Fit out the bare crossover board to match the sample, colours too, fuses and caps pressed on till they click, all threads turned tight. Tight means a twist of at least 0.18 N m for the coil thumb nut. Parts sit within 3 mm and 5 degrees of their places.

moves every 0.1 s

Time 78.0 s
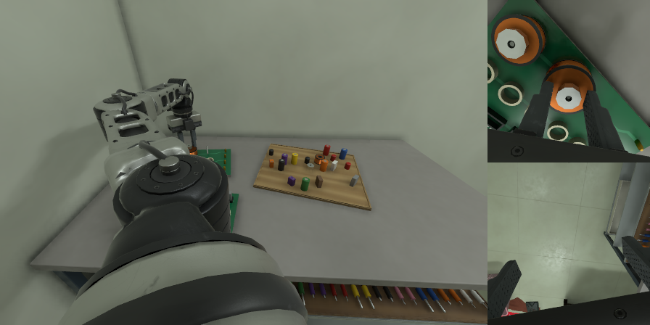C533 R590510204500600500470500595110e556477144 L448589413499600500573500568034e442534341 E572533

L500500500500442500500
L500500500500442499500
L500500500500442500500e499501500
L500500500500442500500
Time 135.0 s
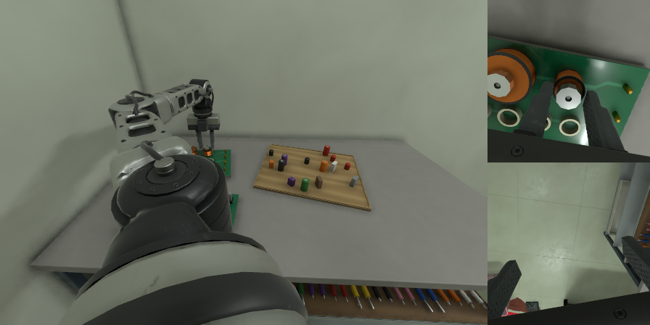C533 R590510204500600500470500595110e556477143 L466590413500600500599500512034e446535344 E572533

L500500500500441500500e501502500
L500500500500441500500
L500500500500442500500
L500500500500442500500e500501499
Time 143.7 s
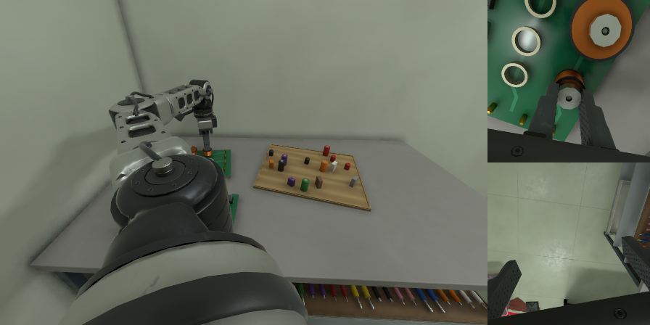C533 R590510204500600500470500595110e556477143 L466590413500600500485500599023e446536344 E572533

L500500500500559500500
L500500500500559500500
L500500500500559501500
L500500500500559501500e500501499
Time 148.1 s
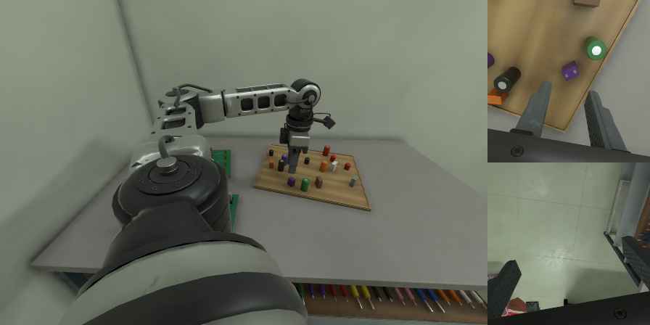C533 R590510204500600500470500595110e556477143 L540583366499600500488500401037e469534353 E572533

L529509482
L515507491
L505504497
hold
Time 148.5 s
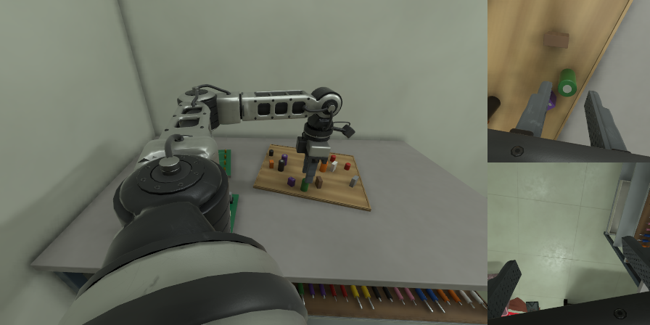C533 R590510204500600500470500595110e556477143 L548586360500600500488500401037e476534354 E572533

hold
hold
L500504501
L500509502
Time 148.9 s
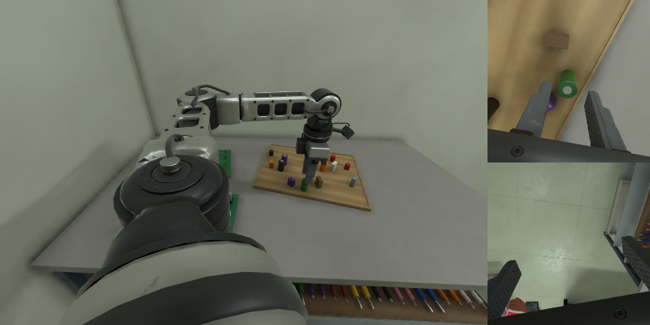C533 R590510204500600500470500595110e556477143 L548587361500600500488500401037e476534354 E572533

L500514502
L501515501
L500511500
L500507500
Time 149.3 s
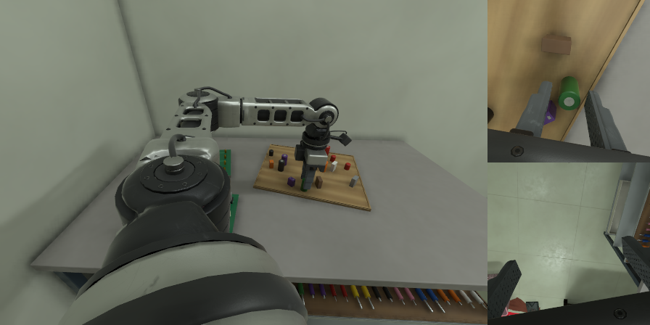C533 R590510204500600500470500595110e556477143 L548593361500600500488500401037e476535354 E572533

hold
hold
hold
L500499500500500500463
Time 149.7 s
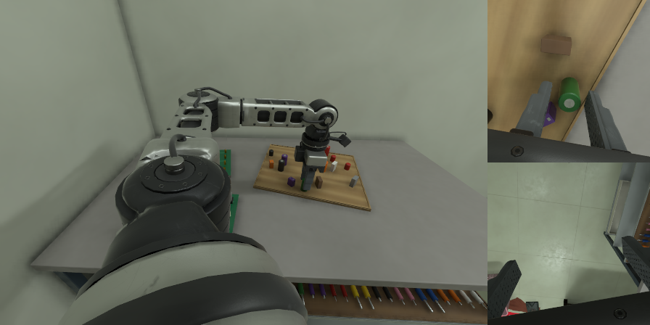C533 R590510204500600500470500595110e556477143 L548593361500600500488500401036e476535354 E572533

hold
L500500500
hold
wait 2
L500493500
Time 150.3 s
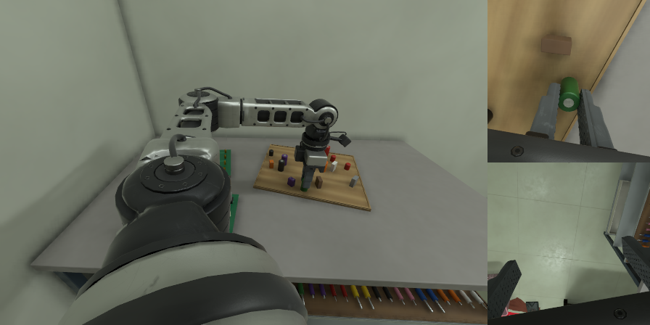C533 R590510204500600500470500595110e556477143 L548593361500600500488500401021e476535354 E572533

L500483500
L499472500
L497466501
L488472505
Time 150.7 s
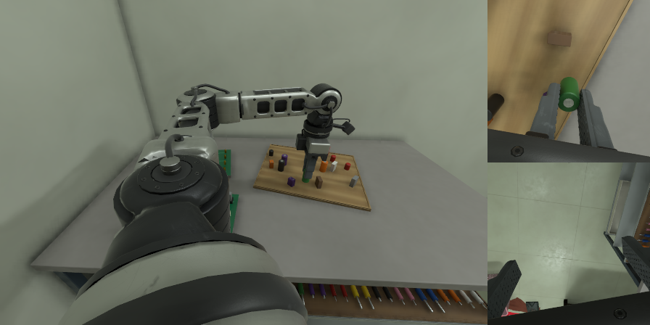C533 R590510204500600500470500595110e556477143 L548584361500600500488500401021e476534354 E572533

L477482511
L463491518500499500500
L452497522
Re500500500 L446499525500499500500e458505486
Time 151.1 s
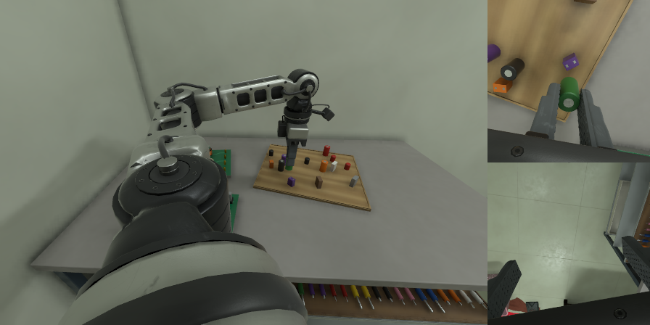C533 R590510204500600500470500595110e556477143 L533577368501600500489500401021e463533351 E572533

L444500526500498501500
L444501526
L443500526500499501500
L443499526500499500500
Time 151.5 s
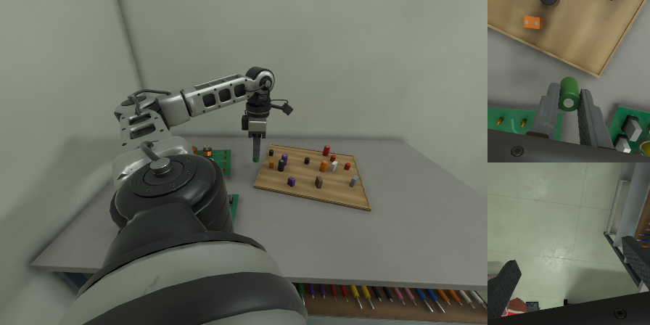C533 R590510204500600500470500595110e556477143 L508577380500600500491500400021e447535344 E572533

L444500526500499500500e476505483
L444501526500498501500e482506486
L445502525e484497488
L449505523e486489489
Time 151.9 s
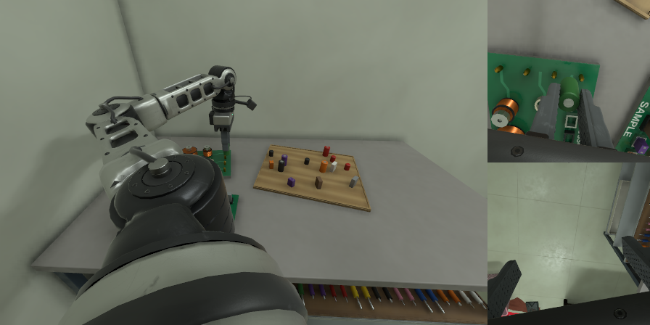C533 R590510204500600500470500595110e557477143 L484578392500600499493499400021e438536338 E572533

L457508520501499501500e491494492
L472508514
L485507507
L495504503500500500500
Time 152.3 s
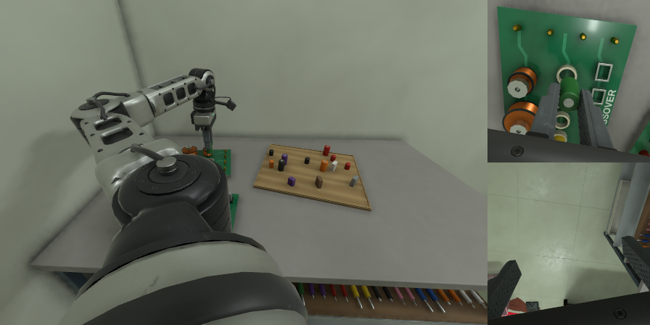C533 R590510204500600500470500595110e556477143 L470581398500600500494500400021e435534335 E572533

hold
L501500500
hold
hold
hold
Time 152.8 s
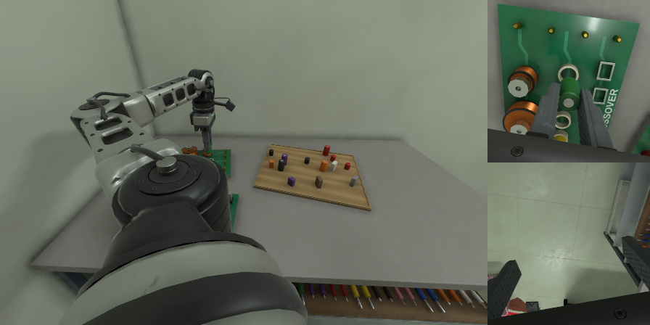C533 R590510204500600500470500595110e556477143 L470581398500600500494500400021e435534335 E572533

L499504500
L499509500
L499516500
L500520500
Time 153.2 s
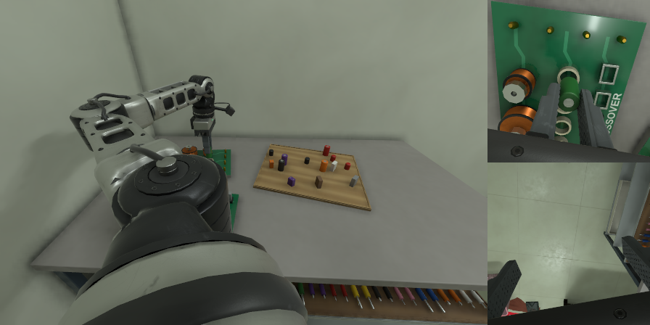C533 R590510204500600500470500595110e556477144 L470586398500600500494500400021e435535335 E572533

L500519500
L500514500
L500508500
L500504500
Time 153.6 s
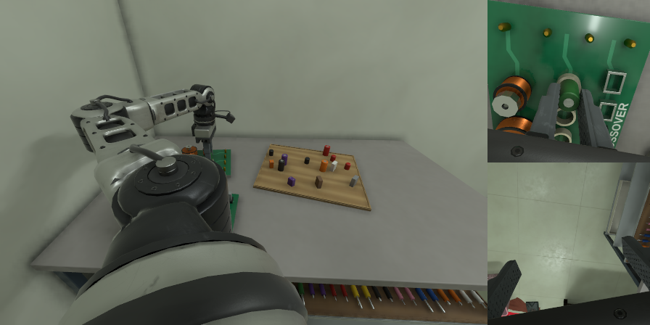C533 R590510204500600500470500595110e556477143 L470591398500600500494500400021e435535335 E572533

hold
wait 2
L500501500500500500513
hold
hold
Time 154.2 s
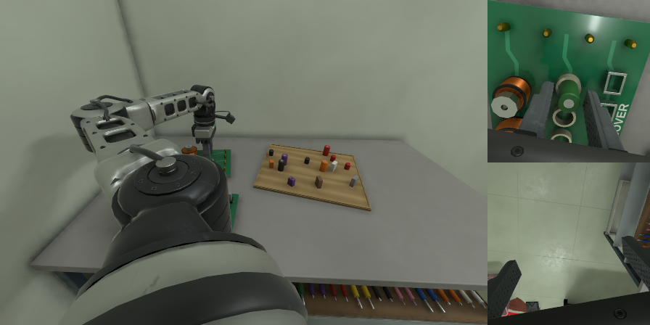C533 R590510204500600500470500595110e556477143 L470592398500600500494500400034e435535335 E572533

hold
L500496500
L500488500e500501500
L501482500e501501501
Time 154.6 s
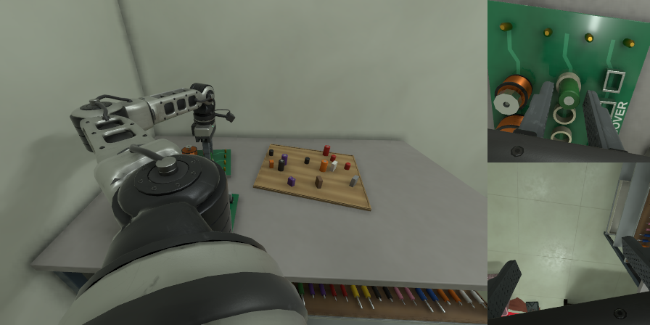C533 R590510204500600500470500595110e556477143 L470590398500600500494500400034e435535335 E572533

L504479500
L515483499500500499500
L531491497500499497500
L547497497499499495500
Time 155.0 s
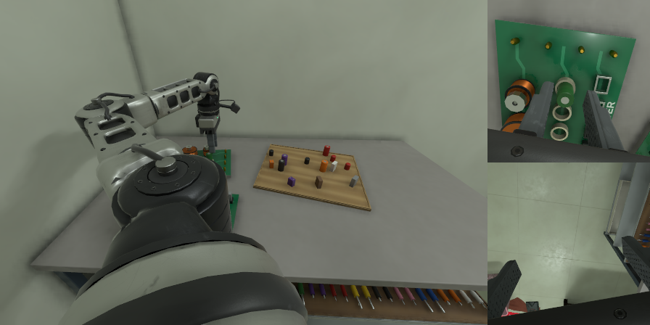C533 R590510204500600500470500595110e556477143 L477583398502600500495500400034e437535337 E572533

L559499496499499494500e522503517
L564500495500498494500e524503518
L566500495500498494500e527499518
L566500495500499494500e530498518
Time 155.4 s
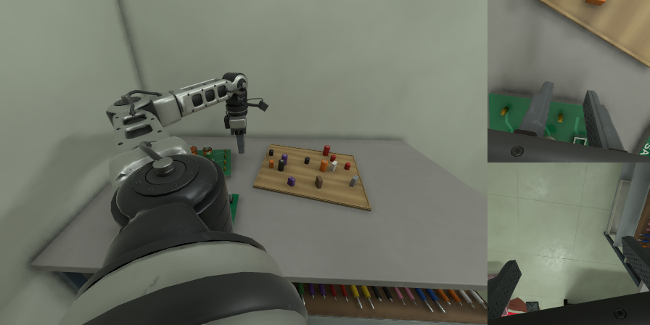C533 R590510204500600500470500595110e556477143 L504582395511599499497500400034e447535344 E572533

L566500496500499493500
L565500496500498493500
L565500496500498493500
L566499496500499493500
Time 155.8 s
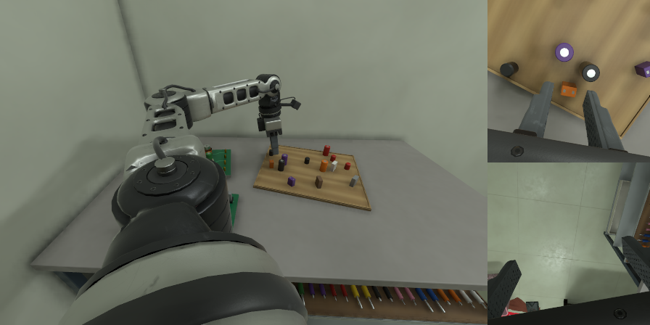C533 R590510204500600500470500595110e556477144 L533582393520598499499500400034e463534351 E572533

L566499496500499493500
L566500495501498493500
L565499495501498493500e545496505
Re501498498 L565499496501498494500e548495502
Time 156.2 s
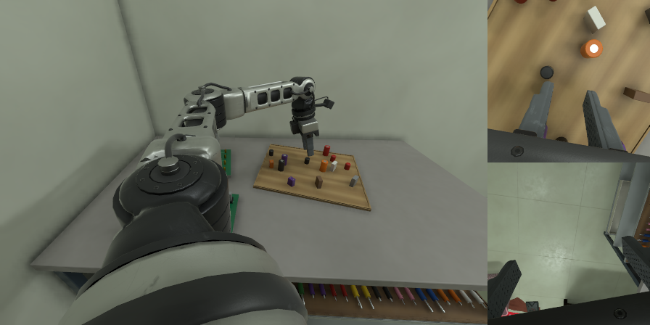C533 R590511204500600500470500595110e556477143 L562583391530595500502499400034e482534355 E572533

L565500497501498494500e551497497
L563502497501499494500
L557504497501499494500
L544506497501499495500
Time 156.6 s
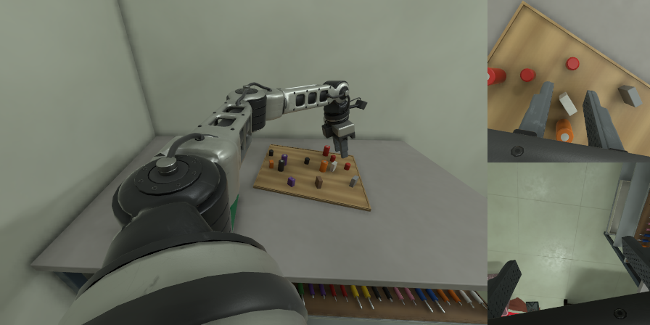C533 R590510204500600500470500595110e557477143 L586583389537593501503500400034e505533352 E572533

L526507499
L511505501500500498500
L503502501
hold
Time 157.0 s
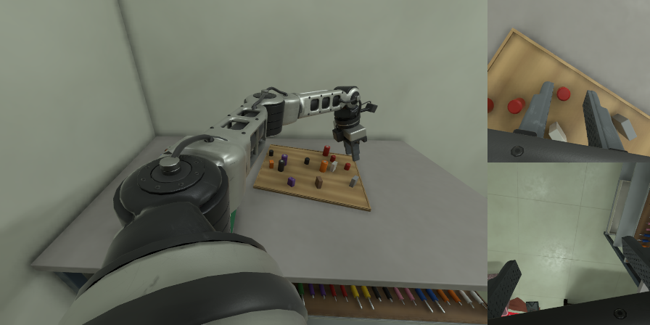C533 R590510204500600500470500595110e557477143 L596586388541591501504499400034e512535350 E572533

hold
hold
L499507502
L498515502
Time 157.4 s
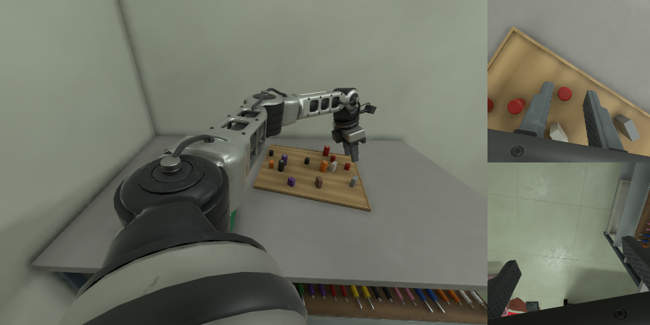C533 R590510204500600500470500595110e557477143 L596588389540591501504500400034e512535350 E572533

L499521502
L499522501
L500517500
L500509500
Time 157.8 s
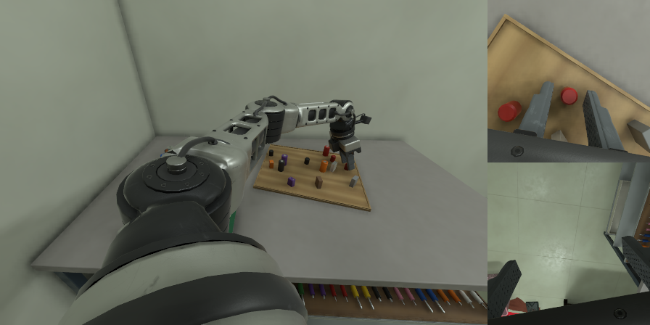C533 R590510204500600500470500595110e557477143 L595596389541591501504500400034e512539350 E572533

L500503500
hold
hold
L500500500501500500466
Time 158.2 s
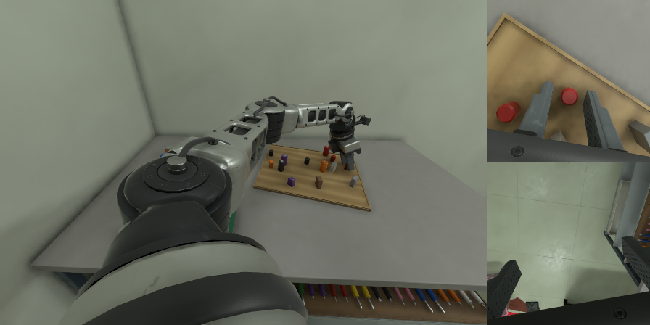C533 R590510204500600500470500595110e557477143 L595596389541591501504500400031e512539350 E572533

hold
hold
L500500500
L500498500
L500491500
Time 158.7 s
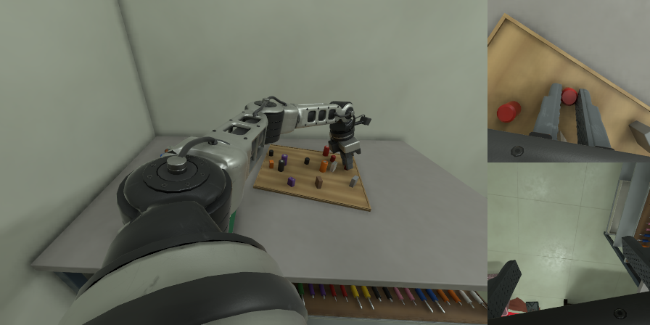C533 R590510204500600500470500595110e557477143 L595596389541591502504500400017e512539350 E572533

L500482500
L499471500
L495466500
L483473499
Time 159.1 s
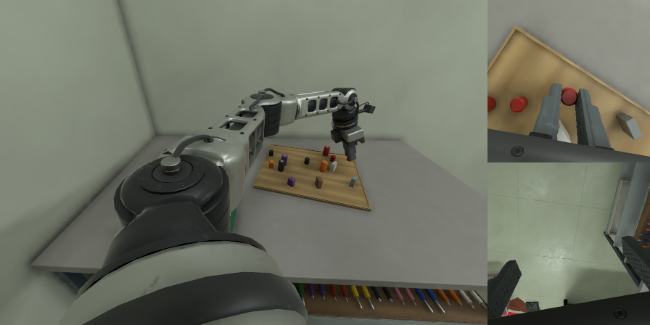C533 R590510204500600500470500595110e557477143 L595585389541591502504501400017e510535351 E572533

L467484498
L451493498
L440498497499500500500
L434500496
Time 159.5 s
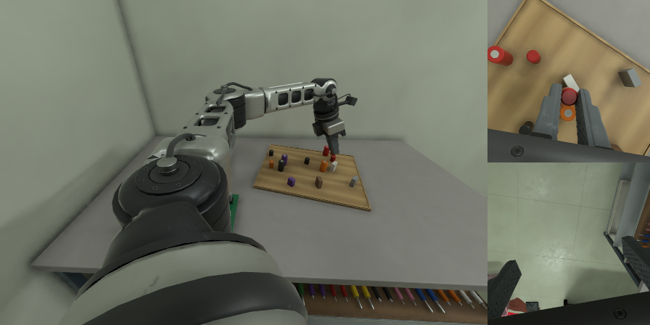C533 R590510204500600500470500595110e557477143 L575580388541591503504501400017e488533355 E572533

L433500496
L433500497
L433501497
Re499500500 L433501496e446505479
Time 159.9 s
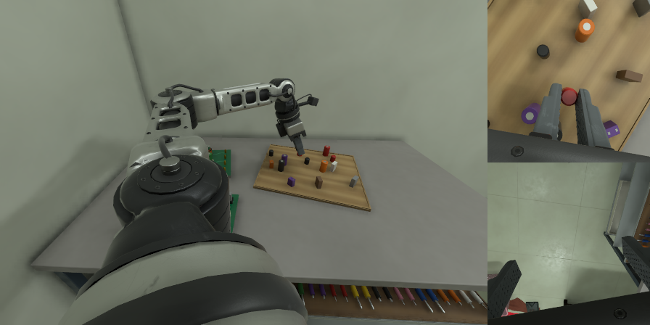C533 R590510204500600500470500595110e557477143 L546580387541591502504501400017e460534351 E572533

L434500496e448507475
L434501497e453506472
L433501497e456504469
L433500497e460504467
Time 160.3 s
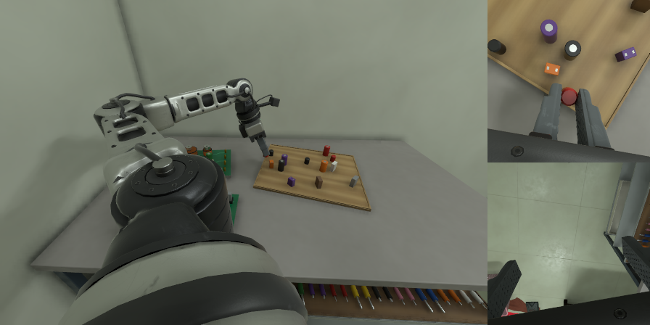C533 R590510204500600500470500595110e556477143 L517580386541591502504500400017e439536338 E572533

L434500497500500501500e467506468
L439504497e473506470
L446509497e479504474
L463511498e486504481
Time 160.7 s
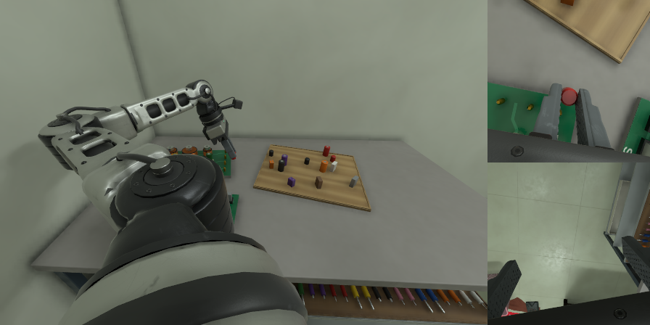C533 R590510204500600500470500595110e557477143 L490582385541591502504501400017e426539325 E572533

L480508499
L493504500
hold
hold
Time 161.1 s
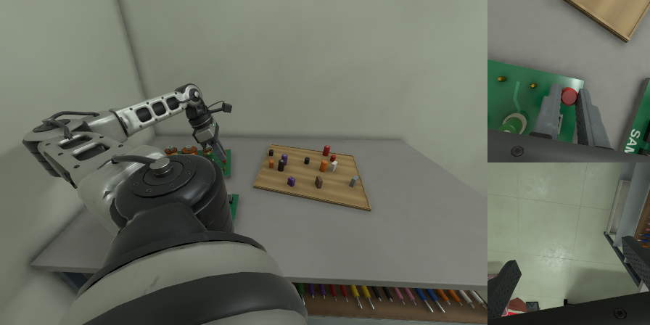C533 R590510204500600500470500595110e556477143 L485584384540591502504500400017e424539322 E572533

L500503501
L500507502
L500514501
L500519500
